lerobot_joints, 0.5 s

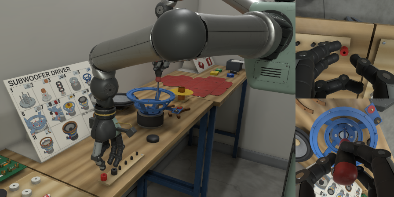R joints 120 18 -108 102 -71 25 25, 506 -28 1110, 2 7 -100, -86 50 2, 26, tips 0 -23 145, 23 2 141, 0 22 145, -23 4 144. L joints 109 75 -126 106 -73 0 28, 431 465 922, -1 0 -100, 1 100 0, 18, tips 0 18 145, 23 -15 147, 0 -17 146, -23 20 108. Torso joints 785. Base. Camera -15 1076 1380, 43 -84 -32, -88 -47 3
{"right_j1.pos": 120.1, "right_j2.pos": 17.5, "right_j3.pos": -108.2, "right_j4.pos": 101.6, "right_j5.pos": -70.8, "right_j6.pos": 25.5, "right_j7.pos": 25.2, "right_grip.pos": 21, "right_thumb_x.pos": 0.0, "right_thumb_y.pos": -22.5, "right_thumb_z.pos": 144.9, "right_index_x.pos": 23.0, "right_index_y.pos": 2.5, "right_index_z.pos": 141.0, "right_middle_x.pos": 0.0, "right_middle_y.pos": 21.5, "right_middle_z.pos": 145.5, "right_ring_x.pos": -23.0, "right_ring_y.pos": 4.3, "right_ring_z.pos": 144.0, "left_j1.pos": 109.5, "left_j2.pos": 75.3, "left_j3.pos": -125.8, "left_j4.pos": 106.0, "left_j5.pos": -73.0, "left_j6.pos": 0.1, "left_j7.pos": 28.5, "left_grip.pos": 14, "left_thumb_x.pos": 0.0, "left_thumb_y.pos": 18.0, "left_thumb_z.pos": 145.2, "left_index_x.pos": 23.0, "left_index_y.pos": -14.8, "left_index_z.pos": 146.6, "left_middle_x.pos": 0.0, "left_middle_y.pos": -17.4, "left_middle_z.pos": 146.4, "left_ring_x.pos": -23.0, "left_ring_y.pos": 20.5, "left_ring_z.pos": 108.2, "t1.pos": 785.0, "forward.pos": 0.0, "left.pos": 0.0, "turn_left.pos": 0.0}

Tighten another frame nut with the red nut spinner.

{"right_j1.pos": 122.9, "right_j2.pos": 14.8, "right_j3.pos": -110.3, "right_j4.pos": 103.8, "right_j5.pos": -70.2, "right_j6.pos": 23.8, "right_j7.pos": 92.6, "right_grip.pos": 9, "right_thumb_x.pos": 0.0, "right_thumb_y.pos": -13.3, "right_thumb_z.pos": 142.0, "right_index_x.pos": 23.0, "right_index_y.pos": 3.5, "right_index_z.pos": 141.4, "right_middle_x.pos": 0.0, "right_middle_y.pos": 11.3, "right_middle_z.pos": 142.3, "right_ring_x.pos": -23.0, "right_ring_y.pos": 1.3, "right_ring_z.pos": 142.7, "left_j1.pos": 109.5, "left_j2.pos": 75.3, "left_j3.pos": -125.9, "left_j4.pos": 106.0, "left_j5.pos": -73.0, "left_j6.pos": 0.1, "left_j7.pos": 28.5, "left_grip.pos": 14, "left_thumb_x.pos": 0.0, "left_thumb_y.pos": 18.1, "left_thumb_z.pos": 145.1, "left_index_x.pos": 23.0, "left_index_y.pos": -14.5, "left_index_z.pos": 146.5, "left_middle_x.pos": 0.0, "left_middle_y.pos": -17.5, "left_middle_z.pos": 146.3, "left_ring_x.pos": -23.0, "left_ring_y.pos": 20.3, "left_ring_z.pos": 107.9, "t1.pos": 784.8, "forward.pos": 0.1, "left.pos": -0.1, "turn_left.pos": 0.0}
